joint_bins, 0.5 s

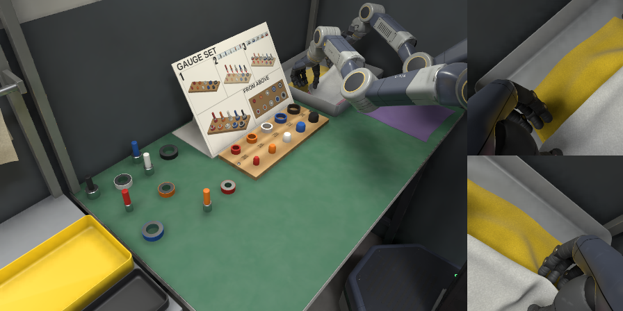R joints -9 53 40 58 -17 -78 -26, 646 -267 886, -16 5 -99, 99 3 -16, 35, tips 15 21 124, 21 72 125, 4 71 125, -13 69 122, -28 73 110. L joints -11 65 -48 35 36 -62 31, 651 -79 886, -18 -11 -98, -97 19 15, 33, tips 15 -22 124, 21 -70 125, 4 -69 125, -13 -71 122, -28 -78 109. Torso joints 604. Base. Camera 17 1036 1602, 51 -56 -65, -74 -67 0

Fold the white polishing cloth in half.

128 129 128 128 128 127 128 99 128 130 128 128 127 128 128 128 128 128 129 128 127 130 128 128 129 128 128 128 127 128 100 128 128 128 128 129 128 128 128 128 128 127 128 128 131 128 128 128 128 128
